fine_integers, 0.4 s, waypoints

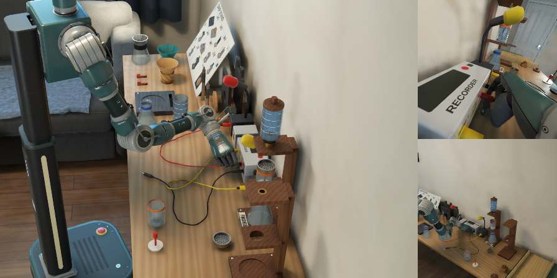R 539 -314 790, 35 -42 -84, -27 -90 34, 1, tips 18 35 105, 18 57 108, 7 45 63, -10 43 56, -22 42 51. Base. Camera -356 -1777 2175, 38 71 -59, 90 -44 4
53931,-31439,79028,26664,-2790,5657,122,1799,3472,10538,1836,5721,10820,670,4466,6253,-1031,4272,5574,-2185,4210,5084,0,0,0

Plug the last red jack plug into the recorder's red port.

55068,-31601,79216,26682,-2730,5714,0,2198,6264,8537,2537,2918,8415,669,4469,6297,-1046,4240,5590,-2143,4207,5074,-11,5,0
